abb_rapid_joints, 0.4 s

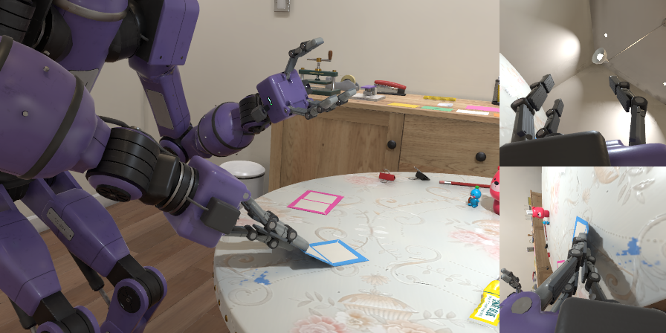R joints 106 89 -100 121 -41 -6 -148, 608 -102 784, 51 70 -50, -29 -40 -87, 0. L joints 18 31 10 139 136 -1 -23, 537 193 992, 81 -36 46, -50 0 87, 96. Torso joints 276. Camera 876 -670 1061, -48 83 -27, 86 51 3
T_ROB_R: MoveAbsJ [106.2,89.3,-100.1,121.2,-41.4,-5.8,-148.3], vmax, fine, tool0;
T_ROB_R: g_MoveTo 0.1;
T_ROB_L: MoveAbsJ [17.5,31.3,9.9,138.5,136.1,-1.5,-22.6], vmax, fine, tool0;
T_ROB_L: g_MoveTo 96.5;
Set_torso [275.6];

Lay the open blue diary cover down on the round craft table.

T_ROB_R: MoveAbsJ [106.2,89.3,-100.2,121.2,-41.4,-5.8,-148.3], vmax, fine, tool0;
T_ROB_R: g_MoveTo 15.1;
T_ROB_L: g_MoveTo 95.9;
